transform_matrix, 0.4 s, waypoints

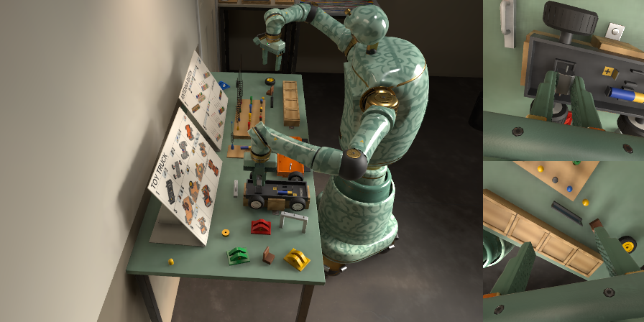R 483 -235 222, 1 0 -100, 73 -68 1, 71. L 504 405 91, 0 -1 -100, -100 -1 0, 19. Base. Camera 486 1338 1017, 6 -75 -66, -100 -8 0
right matrix: 0.684 0.729 0.010 0.483 0.729 -0.684 -0.005 -0.235 0.003 0.010 -1.000 0.222; gripper: 0.071
left matrix: 0.015 -1.000 0.004 0.504 -1.000 -0.015 -0.005 0.405 0.005 -0.004 -1.000 0.091; gripper: 0.019
base: 0.000 0.000 0.000

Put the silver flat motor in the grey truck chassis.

right matrix: 0.684 0.729 0.009 0.483 0.729 -0.684 -0.005 -0.235 0.003 0.010 -1.000 0.222
left matrix: 0.023 -1.000 -0.005 0.504 -1.000 -0.023 -0.006 0.407 0.006 0.006 -1.000 0.082; gripper: 0.000
